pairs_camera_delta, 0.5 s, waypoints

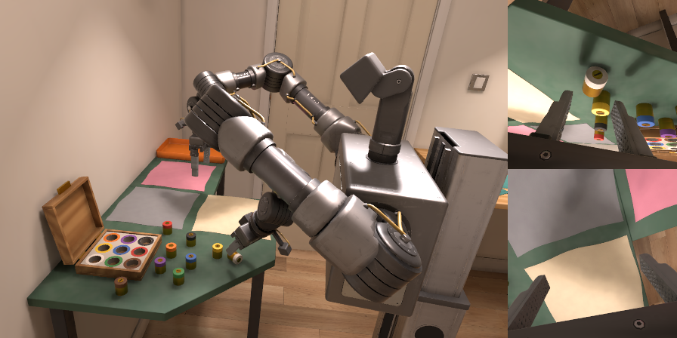R -182 -10 1225, -7 91 40, 20 -38 90, 110. L -42 212 971, -47 56 68, -70 24 -68, 48. Base. Camera 642, 7 -91 -40

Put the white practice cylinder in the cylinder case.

R: position x=+0 y=+0 z=+0 | L: position x=-3 y=+22 z=+12 rotation rx=-0.1 ry=+0.7 rz=+0.5 grip=-3
